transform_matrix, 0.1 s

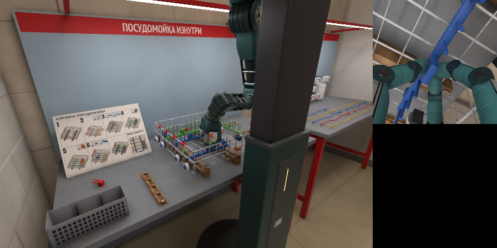R 130 124 108, 4 0 -100, -100 0 -4, 5, tips 0 -17 153, 7 4 149, -7 4 149. Base. Camera -478 595 505, 81 -47 -34, -51 -86 -4
matrix: 0.002 -0.999 0.041 0.130 -1.000 -0.002 0.000 0.124 0.000 -0.041 -0.999 0.108; gripper: 0.005; thumb: 0.000 -0.017 0.153; index: 0.007 0.004 0.149; middle: -0.007 0.004 0.149
base: 0.000 0.000 0.000

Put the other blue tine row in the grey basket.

matrix: 0.002 -0.999 0.041 0.130 -1.000 -0.002 -0.001 0.124 0.001 -0.041 -0.999 0.107; thumb: 0.000 -0.018 0.153; index: 0.008 0.004 0.149; middle: -0.008 0.004 0.149
